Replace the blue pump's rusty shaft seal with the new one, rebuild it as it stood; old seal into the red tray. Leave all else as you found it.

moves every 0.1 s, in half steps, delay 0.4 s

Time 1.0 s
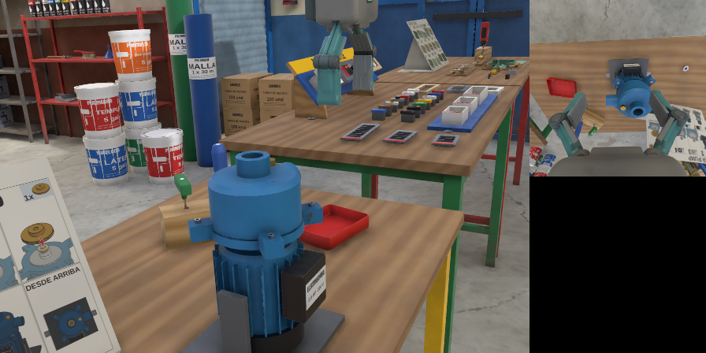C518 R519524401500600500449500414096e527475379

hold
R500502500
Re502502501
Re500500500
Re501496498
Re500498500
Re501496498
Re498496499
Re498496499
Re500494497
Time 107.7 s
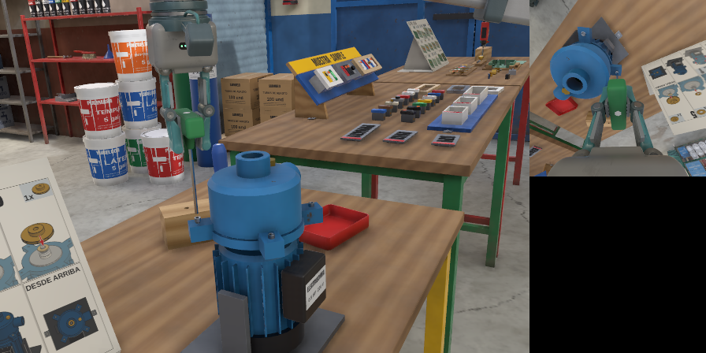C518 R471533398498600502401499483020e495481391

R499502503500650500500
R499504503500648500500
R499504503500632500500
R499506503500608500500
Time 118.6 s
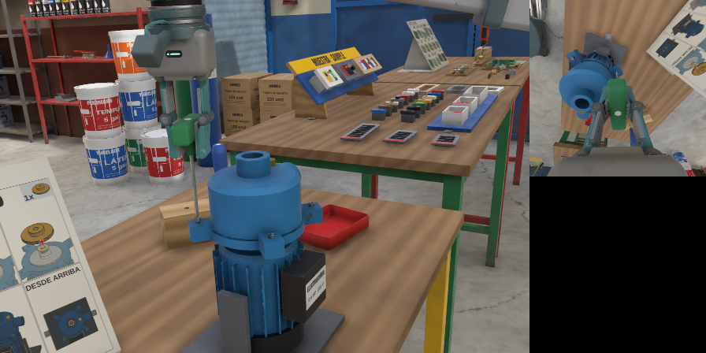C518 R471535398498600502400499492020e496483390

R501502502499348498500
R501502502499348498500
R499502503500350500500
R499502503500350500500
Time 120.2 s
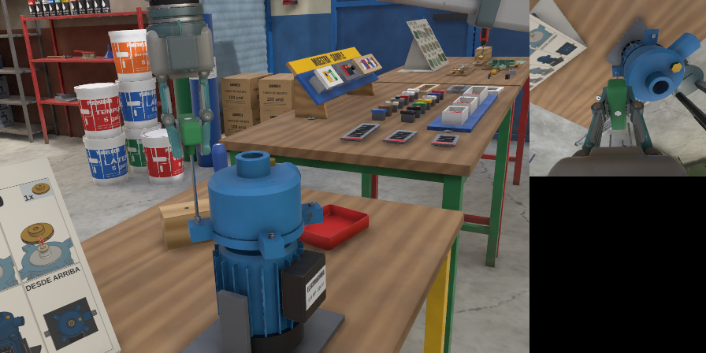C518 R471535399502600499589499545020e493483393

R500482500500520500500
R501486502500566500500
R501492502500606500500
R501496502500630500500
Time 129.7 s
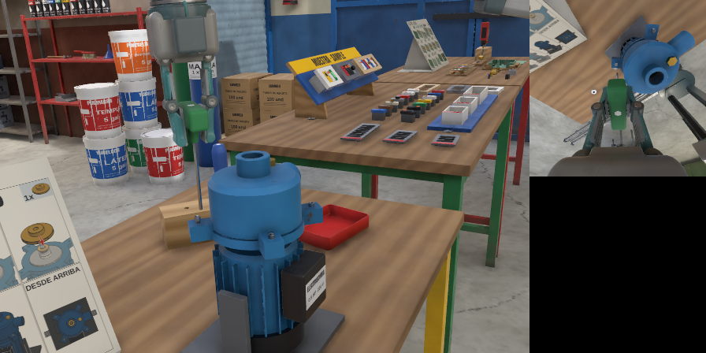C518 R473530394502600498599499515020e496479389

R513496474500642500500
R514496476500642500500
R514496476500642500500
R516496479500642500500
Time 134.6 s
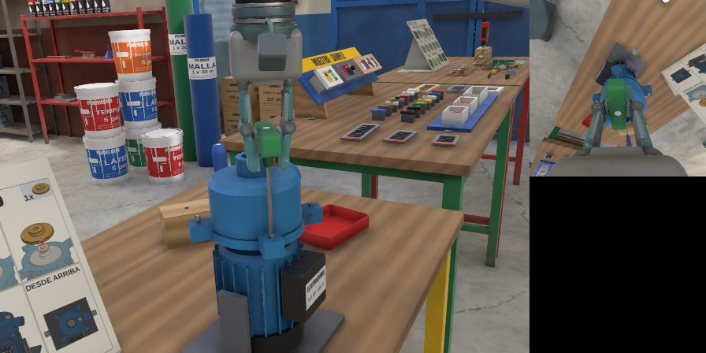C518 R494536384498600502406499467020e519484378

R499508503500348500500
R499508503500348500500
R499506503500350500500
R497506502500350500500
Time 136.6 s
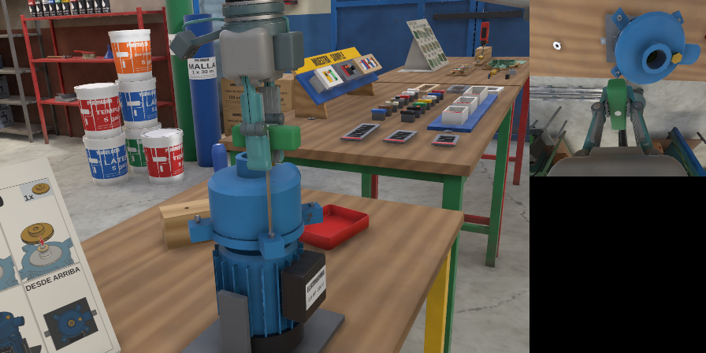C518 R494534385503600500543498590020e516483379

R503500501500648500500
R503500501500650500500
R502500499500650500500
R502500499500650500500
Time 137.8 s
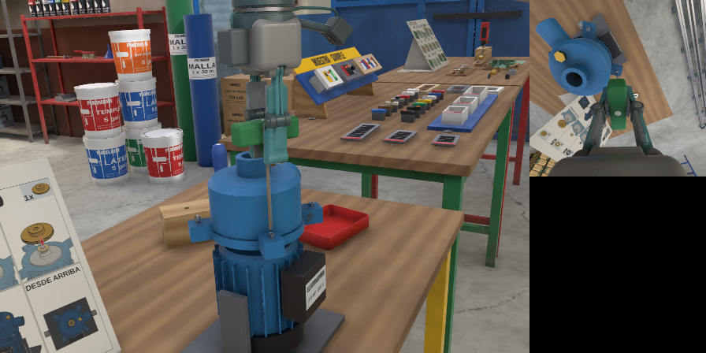C518 R495533385498600498529499404020e519482380

R499500498500650500500
R499500498500650500500
R497500499500650500500
R497500499500652500500
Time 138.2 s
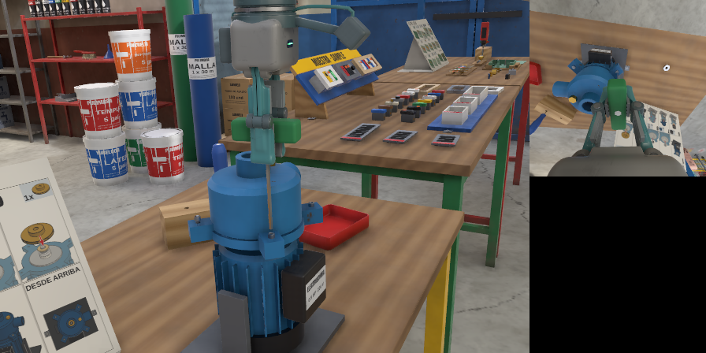C518 R495533385497600500444499417020e520482379

R497500499500652500500
R498500501500650500500
R498500501500650500500
R497500502500650500500
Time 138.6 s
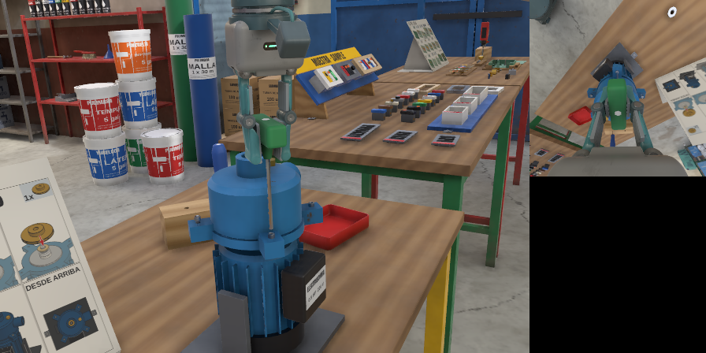C518 R494533384499600502400499490020e519482378

R498502501500648500500
R499504503500632500500
R501506502500608500500
R501510502500568500500
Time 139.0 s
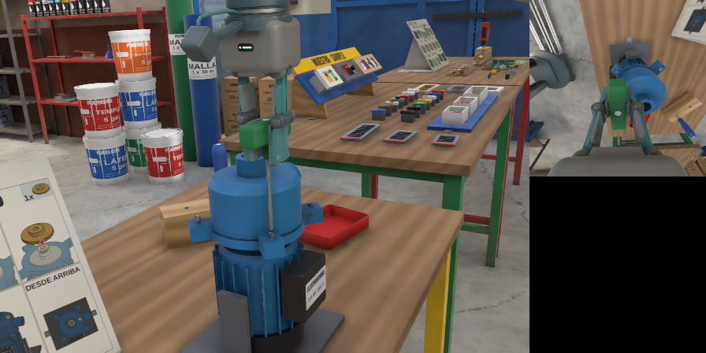C518 R494533384501600502429499571020e517482378

R500514500500534500500
R500512500
hold
hold
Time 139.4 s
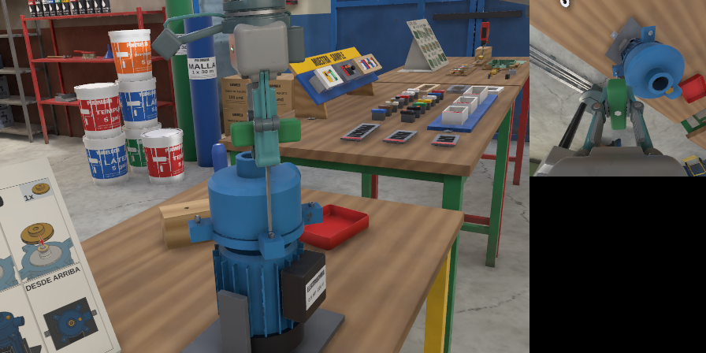C518 R494534385502600501495499600020e516483379

R500504500500500500500
hold
hold
R499504498500466500500
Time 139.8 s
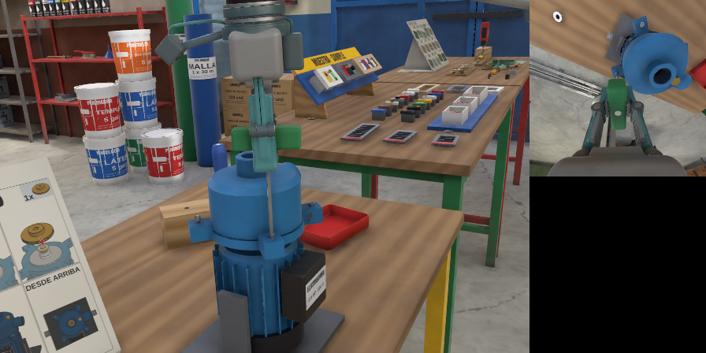C518 R494536385502600501505499600020e516484379

R499504498500428500500
R499504498500390500500
R499502498500368500500
R501502497500354500500
R501502497500350500500
R502502499500348500500
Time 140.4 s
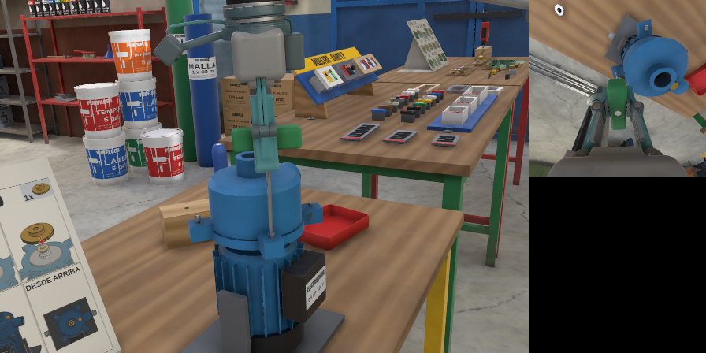C518 R494536385502600502481499598020e516484378

R502502499500348500500
R502502499500348500500
R502502499500348500500
R501502502500348500500
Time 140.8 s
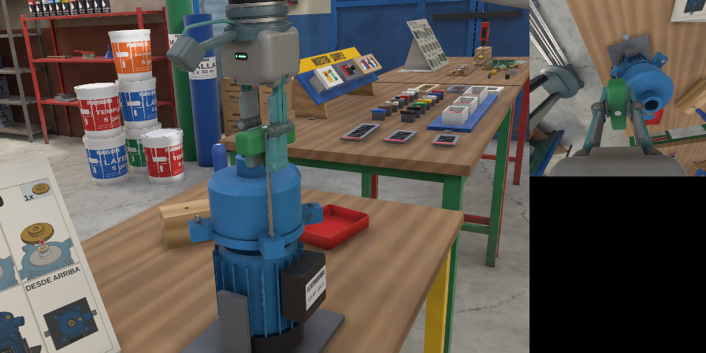C518 R494536384500600503415499552020e518484377

R501502502500350500500
R501502502500350500500
R501502502500350500500
R501502502500350500500
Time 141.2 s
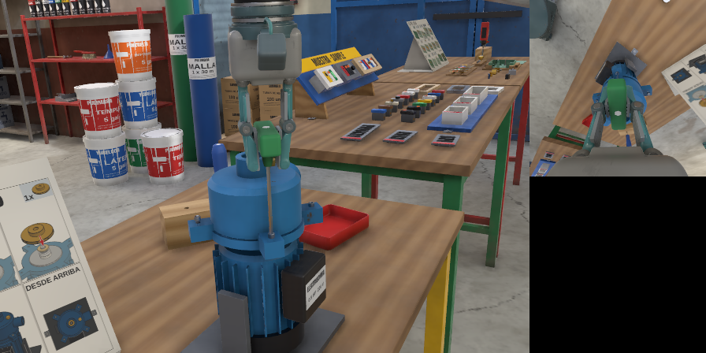C518 R494536384498600502406499467020e519484378

R499502503500350500500
R499502503500350500500
R499502503500348500500
R499502503500348500500
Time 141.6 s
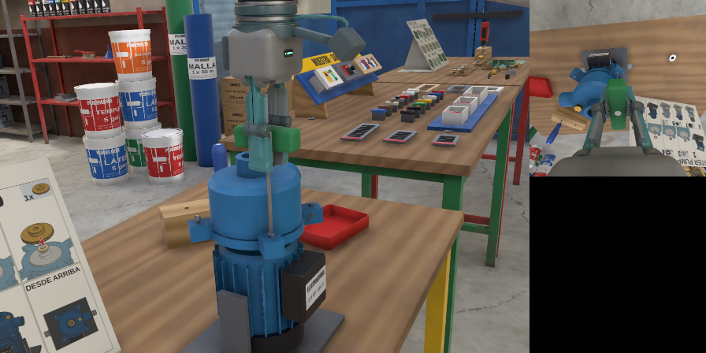C518 R495536385497600500466499406020e520484379

R498502501500350500500
R498502501500350500500
R498502501500350500500
R498502501500350500500
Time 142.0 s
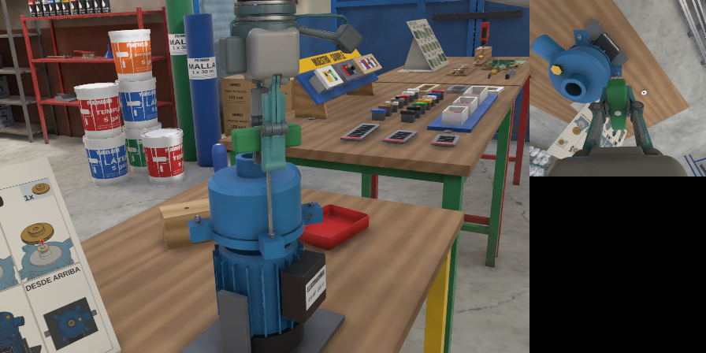C518 R495535385498600498551499414020e519484381

R497504499500350500500
R497502499500348500500
R497502499500352500500
R497502499500364500500
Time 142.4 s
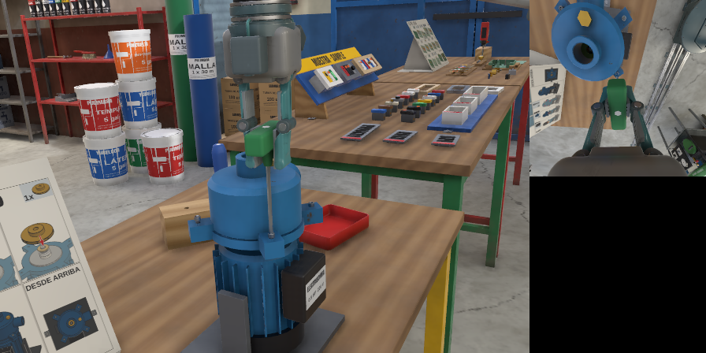C518 R494535385501600497599499485020e518484381

R497502499500384500500
R499492498500422500500
R500484500500466500500
R500482500500526500500
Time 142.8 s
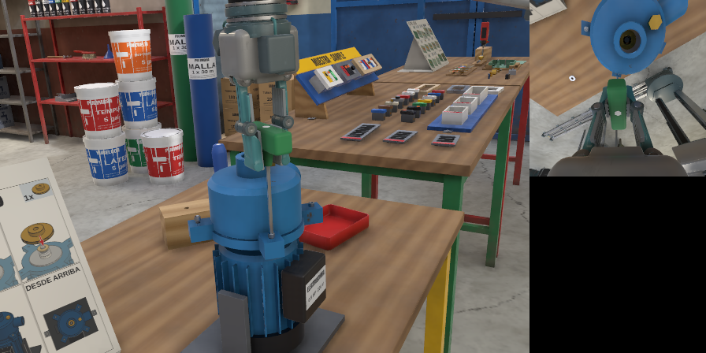C518 R494535385503600499575499566020e516484380

R501484502500576500500
R501496502500614500500
R501500502500634500500
R503500501500644500500
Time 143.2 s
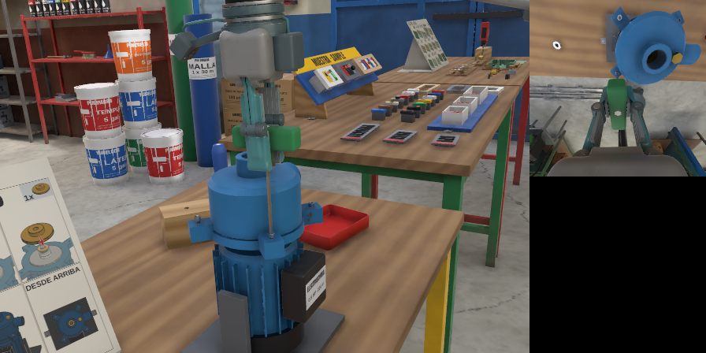C518 R494534385503600500543499590020e516482379

R503498501500648500500
R503500501500650500500
R502500499500650500500
R502500499500650500500
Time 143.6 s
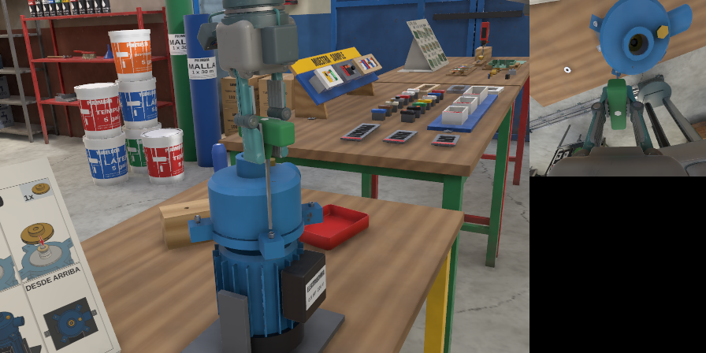C518 R494533385502600498589499546020e517482381

R502498499500650500500
R502498499500650500500
R501498497500650500500
R501500497500650500500
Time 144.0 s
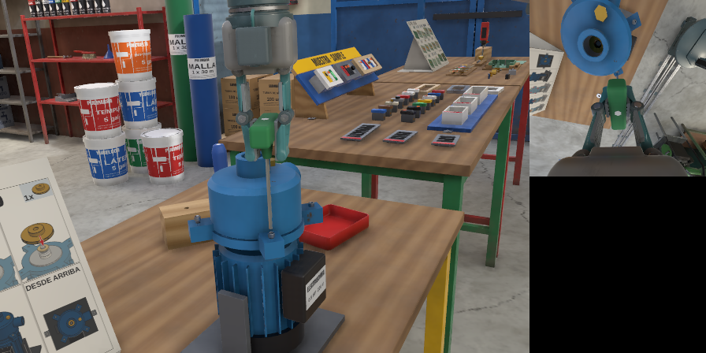C518 R494533385500600497592499461020e518482381

R501500497500652500500
R501500497500652500500
R499500498500650500500
R499500498500650500500
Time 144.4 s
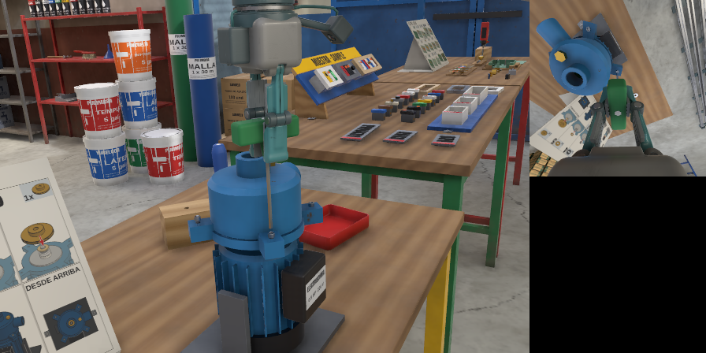C518 R495533385498600498529499404020e520482380

R497500499500650500500
R497500499500650500500
R497500499500650500500
R497500499500652500500
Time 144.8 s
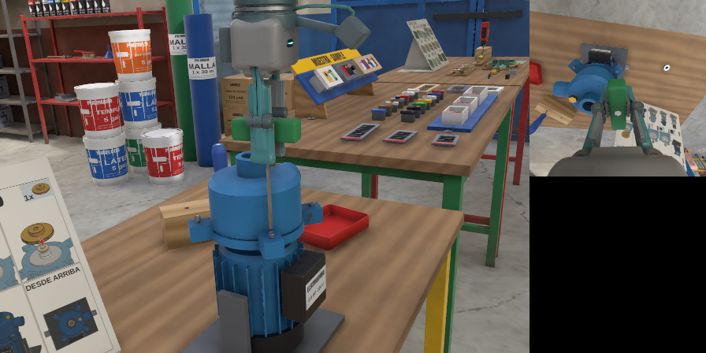C518 R495533384497600501444499417020e520482379

R497498499500652500500
R498498501500650500500
R498500501500650500500
R498502501500650500500
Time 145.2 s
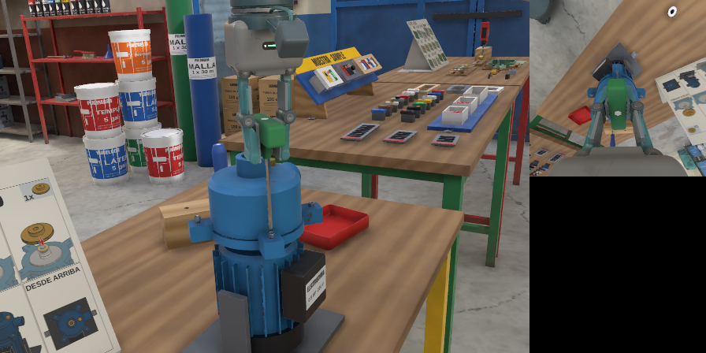C518 R494533384499600502400499490020e518482378

R498504501500648500500
R501504502500632500500
R501506502500608500500
R501510502500568500500
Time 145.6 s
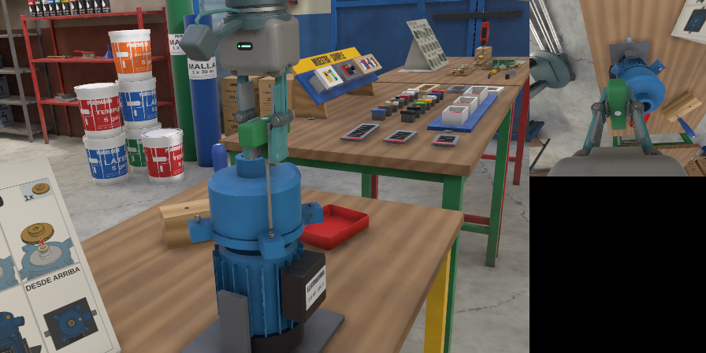C518 R494533385501600502430499571020e517482378

R500514500500534500500
hold
R500506500
hold
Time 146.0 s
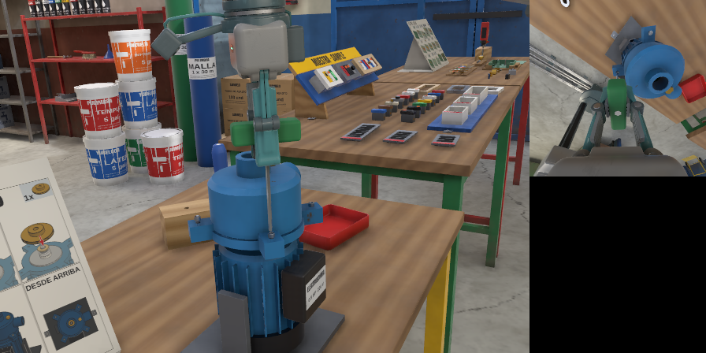C518 R494534385502600501495499600020e516483379

R500504500500500500500
hold
hold
R500504500500466500500
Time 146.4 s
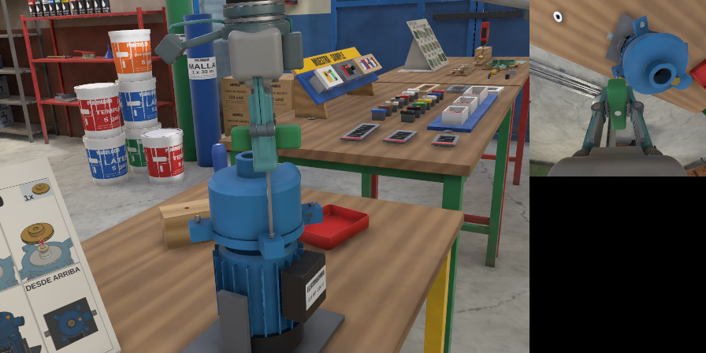C518 R494535385502600501505499600020e516484379

R499504498500428500500
R499504498500390500500
R501504497500368500500
R501504497500356500500
R501504497500350500500
R502504499500348500500
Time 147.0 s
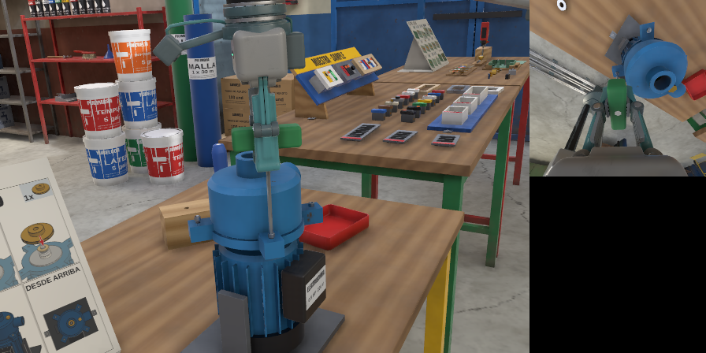C518 R494535385502600502472499596020e516484378

R502502499500348500500
R502502499500348500500
R502502499500348500500
R501502502500348500500
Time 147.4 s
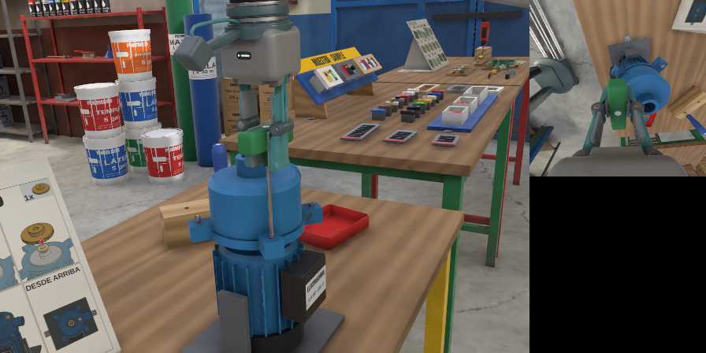C518 R494535384500600503410499543020e518484377

R501504502500348500500
R501502502500348500500
R501502502500348500500
R499502503500348500500
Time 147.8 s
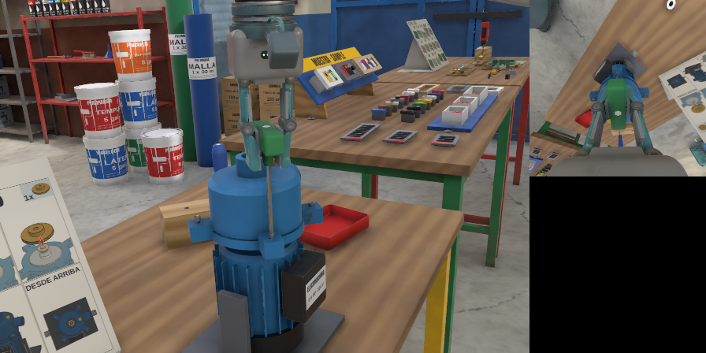C518 R495535384498600502410499457020e520484378

R499502503500348500500
R499502503500348500500
R499502503500350500500
R498502501500350500500
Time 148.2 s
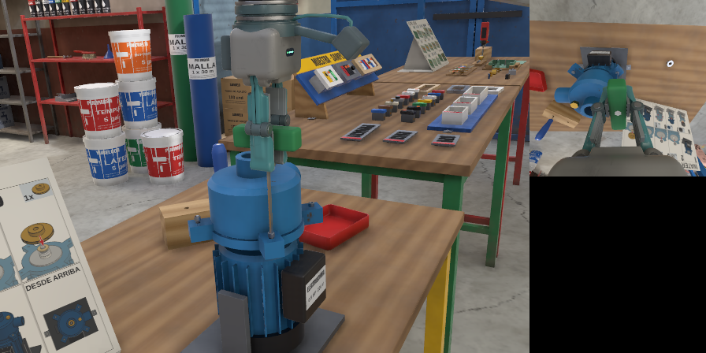C518 R495535385497600500476499403020e520484379

R498502501500350500500
R498502501500348500500
R498502501500348500500
R498502501500350500500
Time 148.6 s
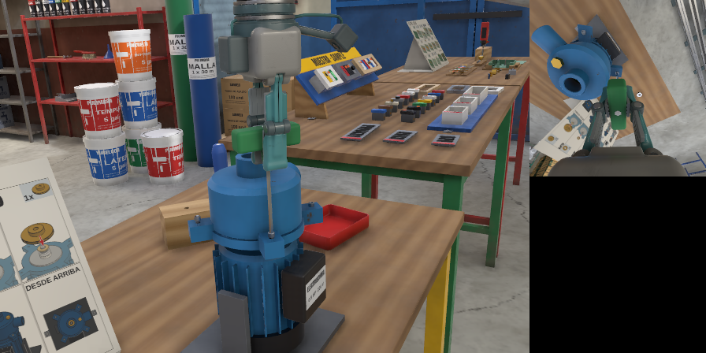C518 R495535385499600498560499420020e519484381

R497502499500350500500
R497502499500350500500
R497502499500352500500
R497502499500364500500
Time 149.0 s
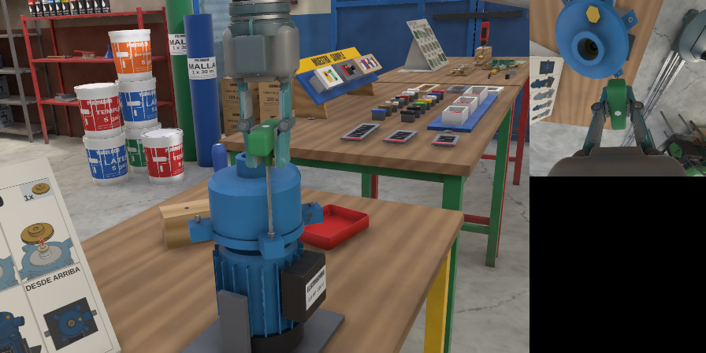C518 R494535385501600498600499496020e517484381

R499502498500384500500
R499492498500422500500
R500484500500466500500
R500482500500524500500
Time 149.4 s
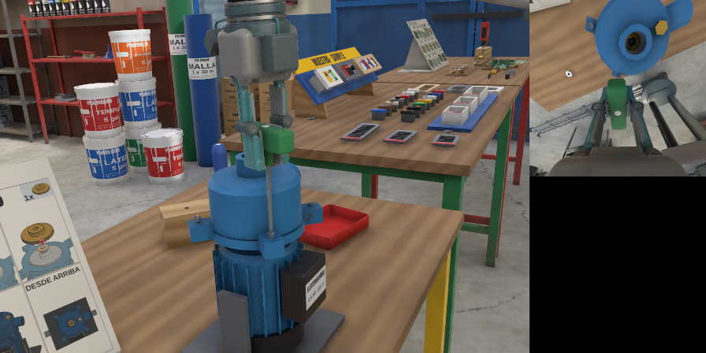C518 R494535385503600499568499573020e516484380

R501488502500576500500
R501496502500614500500
R501500502500636500500
R503500501500644500500
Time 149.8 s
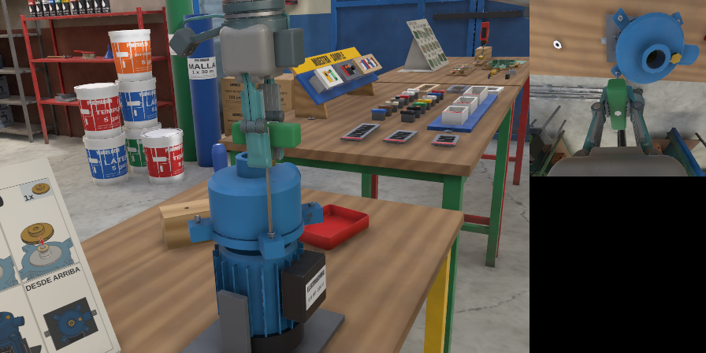C518 R494533385503600500546499589020e516482379

R503500501500648500500
R503498501500650500500
R503498501500650500500
R502498499500650500500
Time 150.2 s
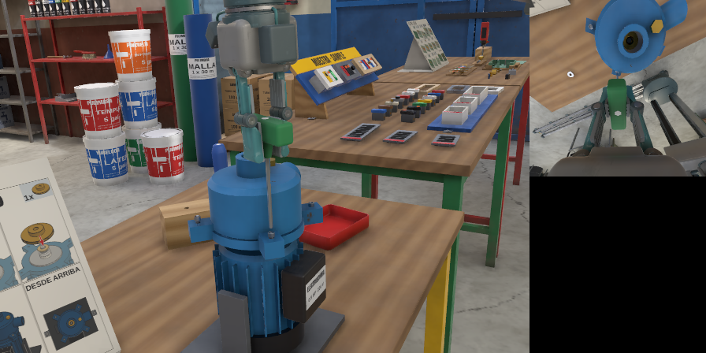C518 R494533385502600498593499536020e517482380

R502500499500650500500
R501500497500650500500
R501500497500650500500
R501500497500650500500
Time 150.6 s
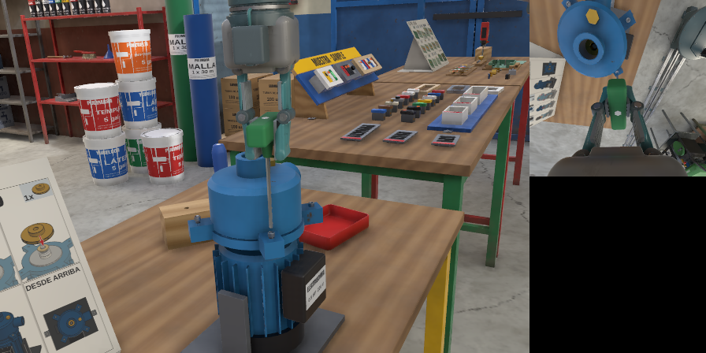C518 R495533385500600497587499451020e518482381

R501500497500652500500
R499500498500652500500
R499500498500650500500
R499498498500650500500
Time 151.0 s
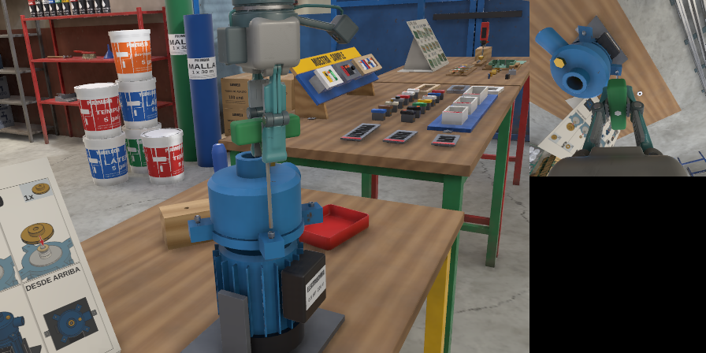C518 R495533385498600498518499402020e519482380

R499498498500650500500
R499498498500650500500
R497500499500650500500
R497500499500650500500
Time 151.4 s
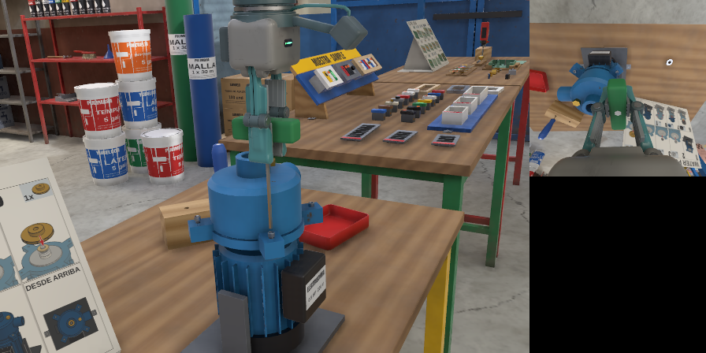C518 R495533384498600501435499424020e520482379

R497500499500652500500
R498500501500652500500
R498500501500650500500
R498502501500650500500
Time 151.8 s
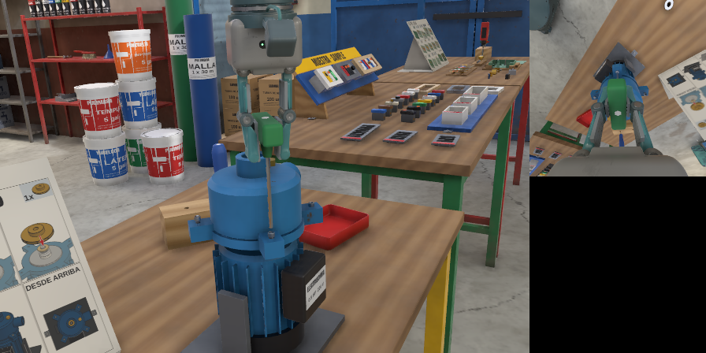C518 R494533384499600502400499501020e518482378

R498504501500648500500
R499504503502632499500
R499506503502608499500
R501510502500568500500
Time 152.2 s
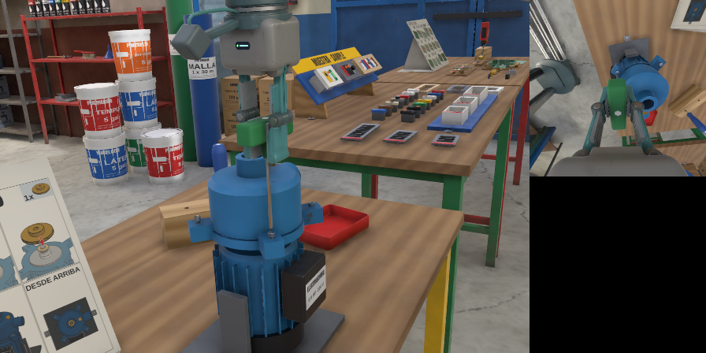C518 R494533384501600502438499578020e517482378

R500514500500534500500
hold
hold
R500504500
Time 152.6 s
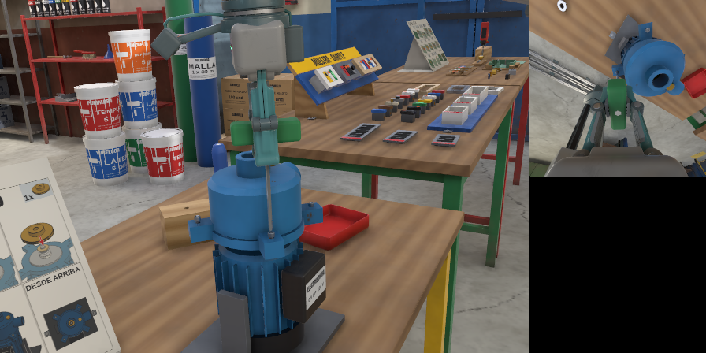C518 R494534385503600501499499600020e516483379

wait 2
R500504500500466500500
R499504498500428500500
R499504498500390500500
R501504497500368500500
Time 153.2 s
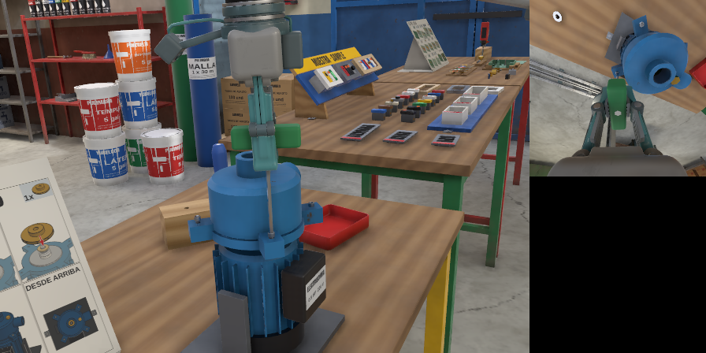C518 R494535385503600501505499600020e516484379

R501504497500356500500
R502504499500350500500
R502504499500348500500
R502502499500348500500
